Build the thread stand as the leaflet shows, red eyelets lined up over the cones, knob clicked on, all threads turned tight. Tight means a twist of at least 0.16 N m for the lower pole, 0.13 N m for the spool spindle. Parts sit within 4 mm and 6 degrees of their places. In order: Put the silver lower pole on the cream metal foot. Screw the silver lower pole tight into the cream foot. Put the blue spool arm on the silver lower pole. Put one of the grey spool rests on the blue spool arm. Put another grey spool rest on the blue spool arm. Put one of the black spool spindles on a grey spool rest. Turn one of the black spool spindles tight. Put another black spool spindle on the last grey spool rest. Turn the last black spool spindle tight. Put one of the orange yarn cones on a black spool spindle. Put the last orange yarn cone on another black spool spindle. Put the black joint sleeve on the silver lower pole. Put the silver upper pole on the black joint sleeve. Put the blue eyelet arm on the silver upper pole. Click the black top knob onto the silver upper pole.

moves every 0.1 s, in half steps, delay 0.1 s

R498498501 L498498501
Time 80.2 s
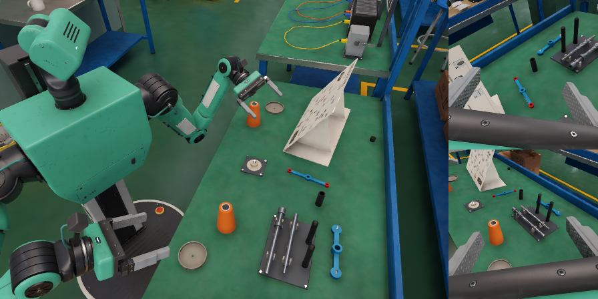C545 R462643328580534549557480421110e354685273 L535663462561534429422541452110e459727504

R498500499499502502500 L511492491507502496500
R499502496501506504500 L531484477522502489500
R503506490502512509500 L553476456535504478500
R502508486501516513500 L569466436546508469500
R503512480502522517500 L577462415555510459500
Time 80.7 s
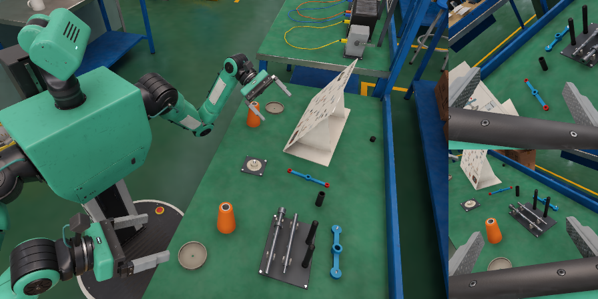C545 R462644326581539543552484416110e354683272 L546658453564541435428561467110e473717512

R504516476501526521500 L579464401557512449500
R505516474500530523500 L569472390557516443500e589404537
R503516474502530523500 L556482385554522440500e576404531
R502516476502530523500 L538492382548528438500e563416521
R503516474502530523500 L524502380544532437500e555428511
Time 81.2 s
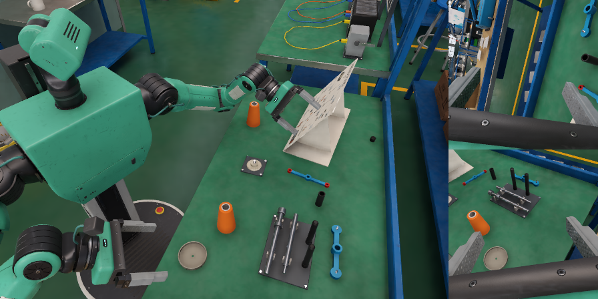C545 R464649319580555522530494405110e358676269 L564652424574536443468593517110e496692522

R501516473502530523500 L509512382539536434500e544438506
R501518475502528523500 L496520387534540435500
R500516477502528523500 L489522395532542434500
R501516475502530523500 L487522403529542433500
R501516475502530523500 L487522411525540432500
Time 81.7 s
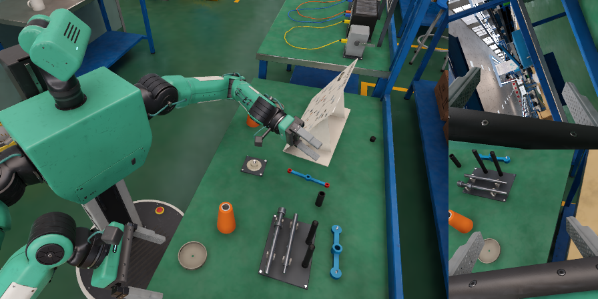C545 R465654312570572503504500400110e366669267 L565657394566513426536581546110e506679521

R500516477502528523500 L489520420523538432500
R500514477501526521500 L492520429521538429500
R497512481501524519500 L494520438520538427500
R497508487500520515500 L499522452520538427500
R498504491499512510500e509480496 L504526464520538427500
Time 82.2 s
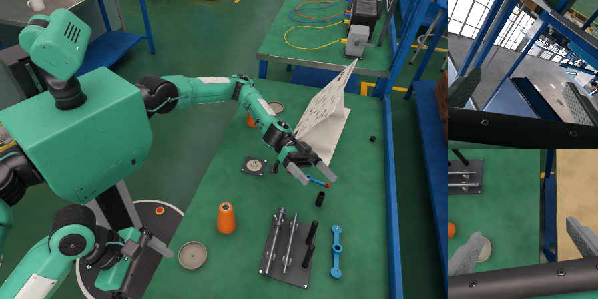C545 R465658307554583489480500402110e374664267 L564663376539494408589529536110e513677514

R497502495500506506500e501482496 L502528476521538429500
L497530489525540430500
L492534500527542433500e527456485
L489538509529544438500e524466482
R498500501 L486540513535544441500e522472481
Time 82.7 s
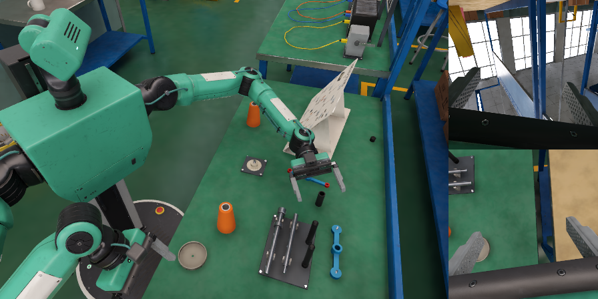C545 R465658306551585488477500403110e374661267 L564672373500504400593464499110e520666510

L488536515539544442500
L494532515540542445500
L502524515542540445500
L511520520544536446500
L521520529548530447500
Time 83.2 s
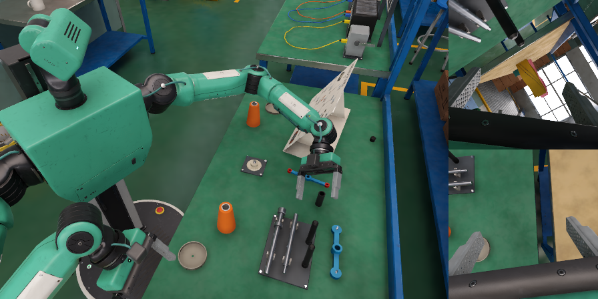C545 R466659306551585488477500403110e374661267 L564681378477546414554433449110e527660503

L527532553555526449500
L533548584563522453500
L531558606561518459500
L522560616556514468500
L512554609548510478500
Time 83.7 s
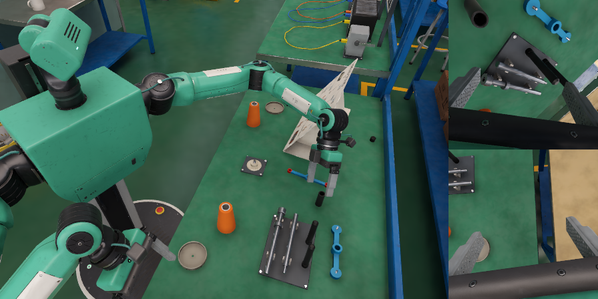C545 R465659306551585488478500403110e374661267 L572694400491589455516457411110e528654503

L502544592537508487500
L496528561525506492500
L495512528
hold
hold
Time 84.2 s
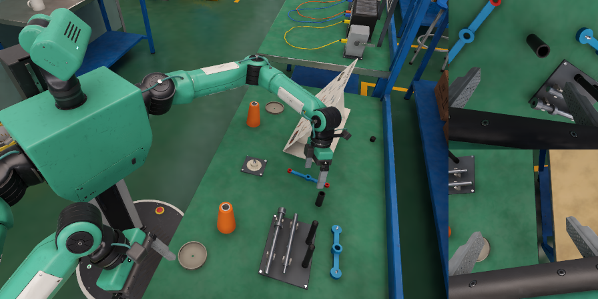C545 R465659306551585488478500403110e374661267 L573701413496596473510474404110e525652507

hold
hold
hold
R494496500 L496494499
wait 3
R500500500 L496490507503502497500
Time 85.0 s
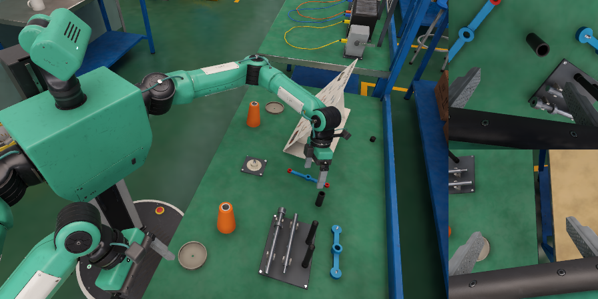C545 R465658306551585488478500403110e373661266 L572701413496596473510473404110e525652507

R501502498 L496480515504504493500
L495464528504506486500
L492448537505508483500
L491432549508508477500
L489424555509510474500
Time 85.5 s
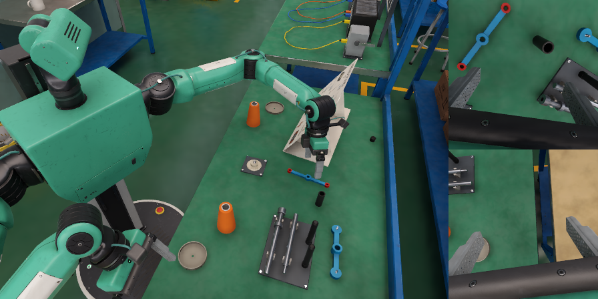C545 R465659306551585488478500403110e374661267 L571690422508597478502478403110e521647514

L488420559510510472500
L490422561509510474500
L488426565509510474500
L485432569510512472500
L484438574510512472500
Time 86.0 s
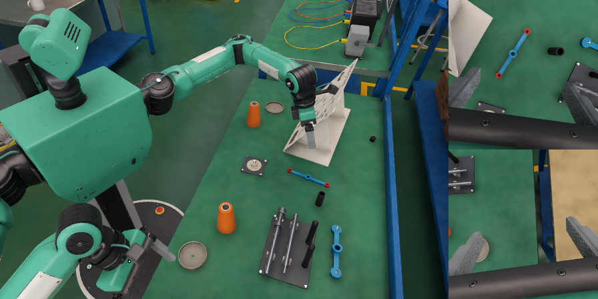C545 R466659306551585488478500403110e374661267 L568671439532593484487488402110e509638528

L483446578509510474500
L484452572508508477500e432480550
L485460562508508479500
L490472545506506485500
L492482529505504491500
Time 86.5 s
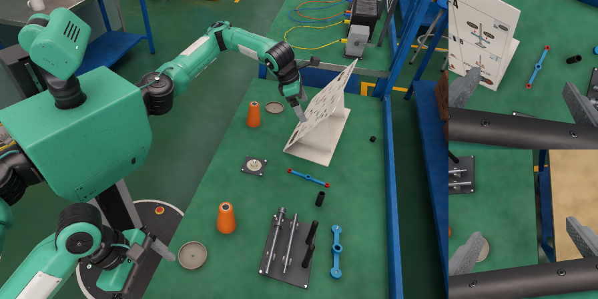C545 R465659306551585488478500403110e373661267 L565660456550586488478499402110e491632541

L494490513
hold
hold
hold
B500500502
B500500510
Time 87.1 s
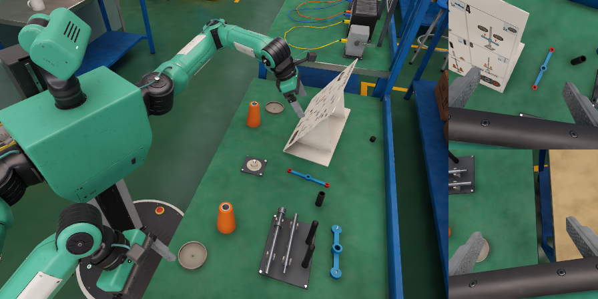C545 R466659306551585488478500403110e374661267 L564659458551585488477500403110e489632542

B500500521
B500499531
B499499541
B499499551
B499499559
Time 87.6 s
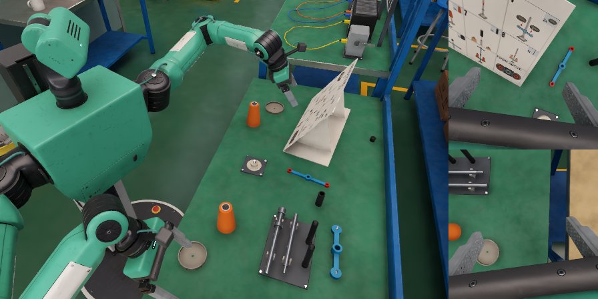C545 R479659317553585495491500400110e393661266 L558659481552585495490500400110e472632554

B499498566
B499498571
B500498576
B500498578
B499498579
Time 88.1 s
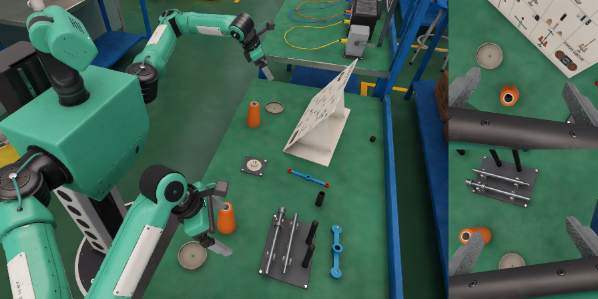C545 R503659346552585509518500402110e434661273 L534659525552585509517500401110e432632572

B499499579
B499499578
B499498573
B499498568
B499498562
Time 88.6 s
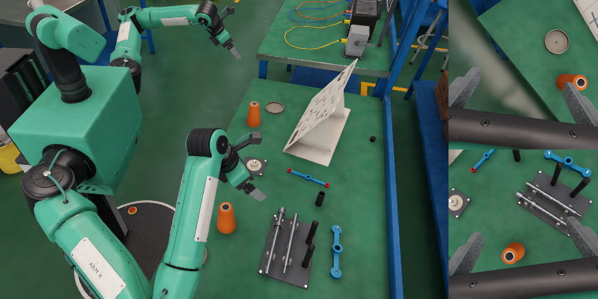C545 R518659381547585523544500410110e472661292 L499659562547585523544500410110e387632578

B499499554
R498498499 B500499545
B500499536
B500499525
B500500514
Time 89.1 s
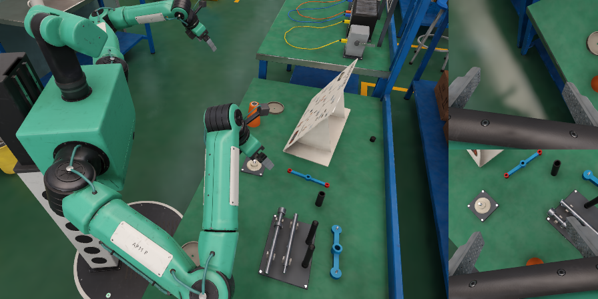C545 R522659402543585530558500418110e490661307 L475659577543585530557500418110e362632577

hold
hold
hold
hold
Re499488496
Re495462480
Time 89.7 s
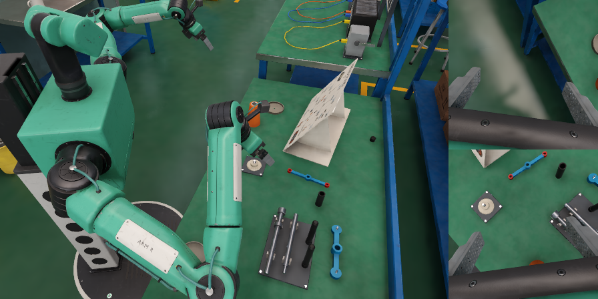C545 R522659403543585531558500419110e491660308 L473659578543585531558500419110e361632576

Re491442471
Re489438470
Re488438474
Re486436474
Re485436477 Le504498501
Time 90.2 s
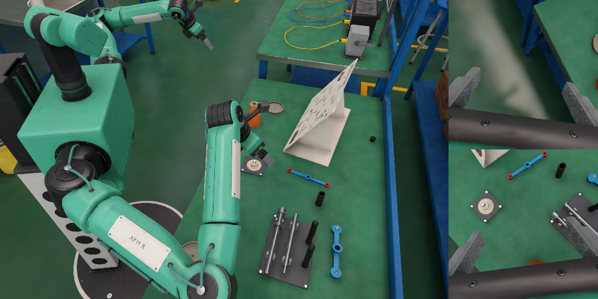C545 R522659403543585531558500419110e488644300 L473659578543585531558500419110e361632576

R497500497e487444486
hold
hold
hold
R502502494501504502497
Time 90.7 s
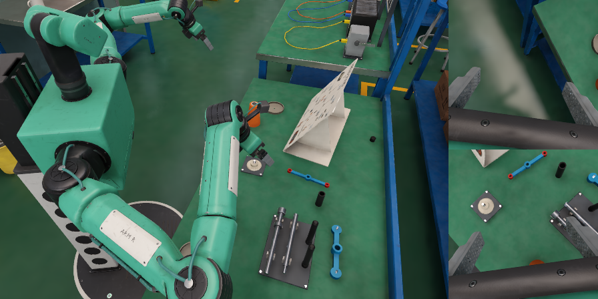C545 R522659403543585531558500419110e487637298 L473659578543585531558500419110e361632576

R501508490504510507490
R503516482509520513500
R504522476514530518494
R504530470517538523500
R505534466520544526493
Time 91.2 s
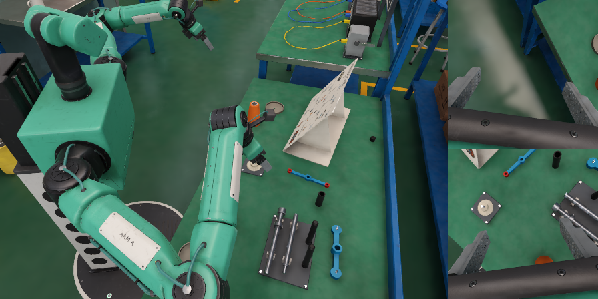C545 R523663400539587530542513410094e484641295 L473659578543585531558500419110e361632576

R506536464520546526500
R505536466519544528493
R505536466519544528500
R507536467520546526494e474516474
R505536466522546527500
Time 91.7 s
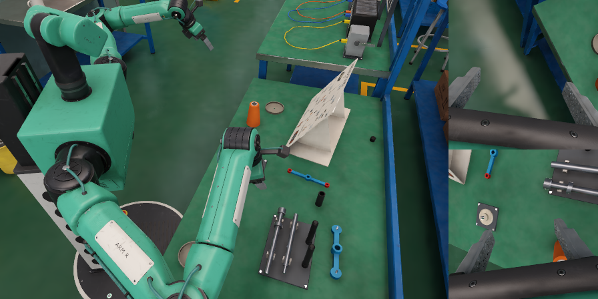C545 R525673391529590533496535406074e478647288 L473659578543585531558500419110e361631576

R505534466520544526493
R505536466519544528500
R506536469519544528494
R506534469519544528500
R507534467520546526493
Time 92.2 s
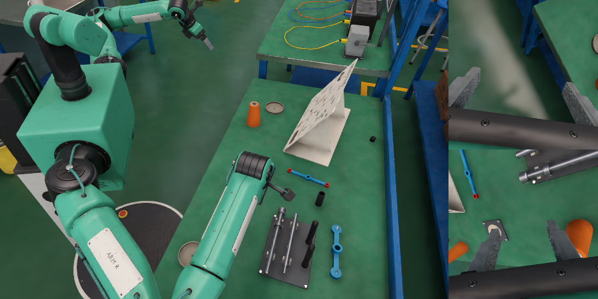C545 R527683382521590539449544426061e470652281 L473659578543585531558500419110e361631576

R507534467520546526500
R506534469521544529494
R506534469521544529500
R508534469519546528493
R508534469520546526500
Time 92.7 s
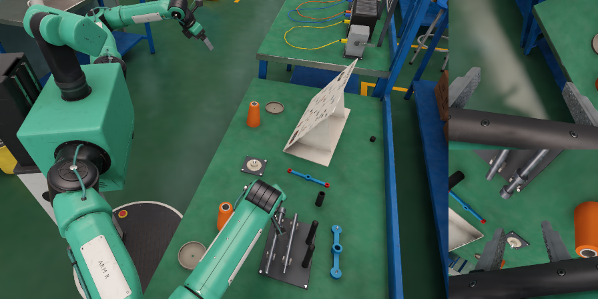C545 R530693374516586549414537464041e461656275 L473659578543585531558500419110e361631576

R506534469520544526493
R509534467519544528500e474498482
R509534467519544528495e475500485
R510534472518542526500
R508536477517540523500
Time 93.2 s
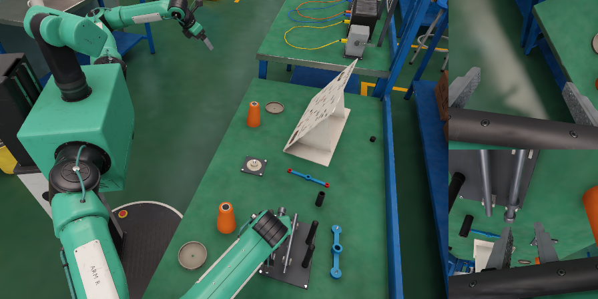C545 R533703365517580557401515509029e454657271 L473659578543585531558500419110e361632576

R508536486514532518500
R506532493511522513500
R504526499506512508500
R503518503
hold
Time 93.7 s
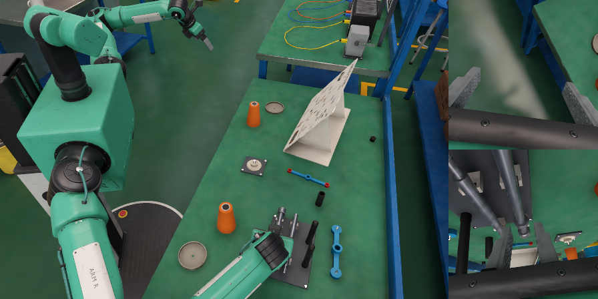C545 R535711363520577561405500531029e453660271 L473659578543585531558500419110e361632576

R498502501
hold
hold
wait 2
R499498502
hold
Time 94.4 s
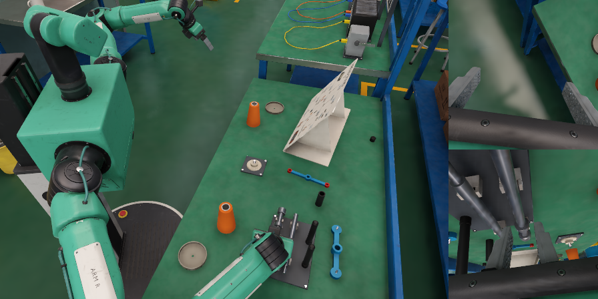C545 R535712363520577561405500531029e453660271 L473659578543585531558500419110e361632576

hold
R500498500
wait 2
R499502498500502500500
R501508498
R504514501500504500500
